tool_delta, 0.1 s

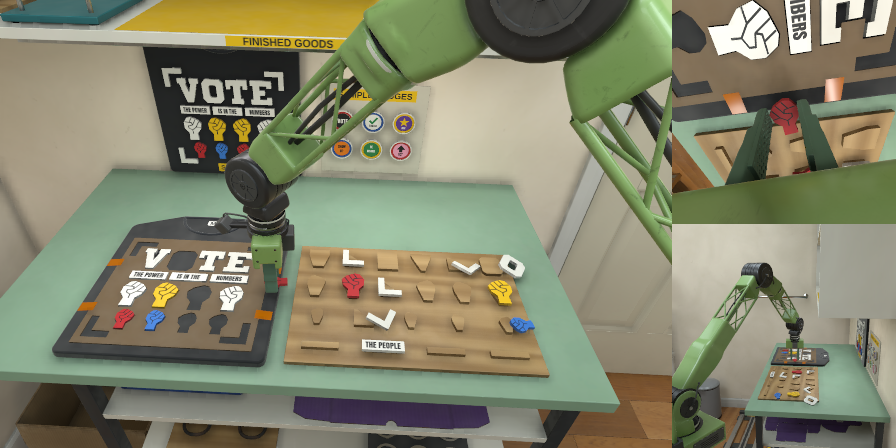R -108 608 610, 0 100 0, -6 0 100, 31. Base. Camera 648, 1 61 80, 100 -2 0

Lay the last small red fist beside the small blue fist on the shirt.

R505498499500500511499 B500500500
